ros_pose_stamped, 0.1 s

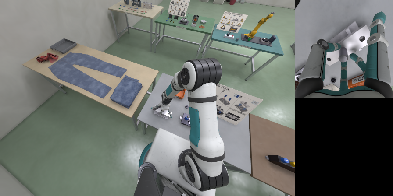R 415 247 919, 0 0 -100, 100 -2 0, 40, tips 0 -28 145, 100 -32 140, 16 22 146, -17 23 146, -98 -32 140. Base. Camera 4 218 1790, 46 22 -86, 42 -91 0
pose: {position: {x: 0.4155, y: 0.2468, z: 0.9189}, orientation: {x: -0.713, y: -0.701, z: 0.001, w: 0.002}}
gripper: {position: 0.0395}
thumb: {thumb_x: 0.0000, thumb_y: -0.0276, thumb_z: 0.1453}
index: {index_x: 0.1005, index_y: -0.0323, index_z: 0.1396}
middle: {middle_x: 0.0156, middle_y: 0.0219, middle_z: 0.1456}
ring: {ring_x: -0.0171, ring_y: 0.0231, ring_z: 0.1459}
little: {little_x: -0.0983, little_y: -0.0320, little_z: 0.1404}
base: {forward: 0.0000, left: 0.0000, turn_left: 0.000}

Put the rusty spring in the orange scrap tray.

pose: {position: {x: 0.4151, y: 0.2461, z: 0.9249}, orientation: {x: -0.713, y: -0.701, z: 0.001, w: 0.003}}
gripper: {position: 0.0455}
thumb: {thumb_x: 0.0000, thumb_y: -0.0306, thumb_z: 0.1463}
index: {index_x: 0.1113, index_y: -0.0358, index_z: 0.1304}
middle: {middle_x: 0.0179, middle_y: 0.0250, middle_z: 0.1462}
ring: {ring_x: -0.0188, ring_y: 0.0252, ring_z: 0.1460}
little: {little_x: -0.1103, little_y: -0.0360, little_z: 0.1314}
